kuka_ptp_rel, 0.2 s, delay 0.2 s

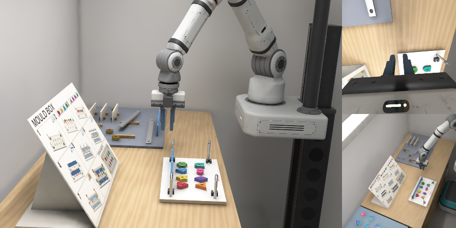R joints -40 35 107 0 38 -50, 454 336 111, 0 1 -100, -100 0 0, 18. Torso joints 586. Base. Camera 431 1721 537, 1 -96 -27, -100 -2 4

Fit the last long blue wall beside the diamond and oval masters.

PTP_REL {A1 5.35, A2 -2.07, A3 4.00, A4 0.01, A5 -1.93, A6 -5.36}
